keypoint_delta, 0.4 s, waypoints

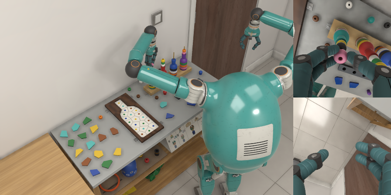R 598 1182 1580, -1 100 0, -94 -1 33, 45, tips 0 -32 145, 12 30 146, -12 31 146. L -20 1211 1481, 0 100 0, 48 0 88, 13, tips 0 16 145, 12 -12 146, -12 -16 147. Base. Camera 1434, -3 71 70, 100 4 0

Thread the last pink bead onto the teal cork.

R500500500504500499496500502t500500500i500500500m500500500 L500518500494501489507501511t500491497i500504499m500511495 B500500500
